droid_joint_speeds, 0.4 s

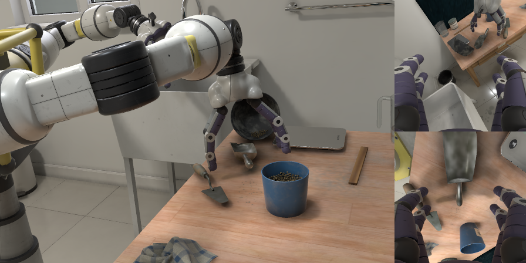R joints 103 13 -98 80 -87 92 -117, 781 -63 56, 12 -14 -98, 99 6 11, 185, tips 30 -104 236, 29 107 234, -29 107 235, -29 -108 235. L joints 48 94 -32 133 -80 38 -113, 631 395 247, 66 -56 -49, -74 -55 -37, 202, tips 29 117 235, 29 -117 235, -29 -117 235, -29 117 234. Torso joints 441. Camera 654 -1218 583, -1 93 -36, 99 -3 -10

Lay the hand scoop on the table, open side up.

[0.00, 0.20, 0.15, 0.11, 0.11, -0.19, 0.06, 0.06, 0.000, -0.003, -0.001, 0.000, 0.000, 0.000, 0.000, 0.000, 0.000, 0.000, 0.000, 0.000, 0.00, 0.00, 0.00, 0.00, 0.00, 0.00, 0.00, 0.00, 0.000, 0.000, 0.000, 0.000, 0.000, 0.000, 0.000, 0.000, 0.000, 0.000, 0.000, 0.000, 0.001]
